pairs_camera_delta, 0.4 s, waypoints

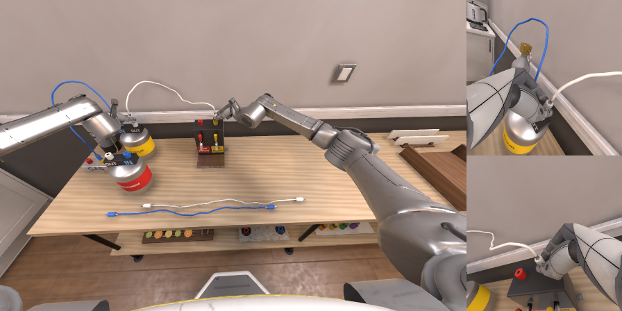R -81 -195 764, -83 23 51, 21 -72 66, 4, tips 16 34 135, 17 60 135, 7 48 67, -11 47 60. L -489 -176 735, 24 -19 95, 96 23 -19, 4, tips 16 -34 135, 19 -61 135, 7 -49 68, -11 -47 60. Base. Camera 665, 0 -68 -73

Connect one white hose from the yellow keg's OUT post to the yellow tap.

R: position x=-1 y=+13 z=+17 rotation rx=-0.3 ry=+0.3 rz=-0.2 grip=-4 thumb thumb_x=+6 thumb_y=+42 thumb_z=-20 index index_x=+8 index_y=-36 index_z=-21 middle middle_x=+0 middle_y=+0 middle_z=+0 ring ring_x=+0 ring_y=+0 ring_z=-1 | L: position x=+0 y=+12 z=+19 rotation rx=-0.5 ry=+0.0 rz=+0.0 grip=-4 thumb thumb_x=+6 thumb_y=-44 thumb_z=-21 index index_x=+6 index_y=+38 index_z=-22 middle middle_x=+0 middle_y=+0 middle_z=+0 ring ring_x=+0 ring_y=+0 ring_z=+0 | base forward=+0 left=+0 turn_left=+0.0
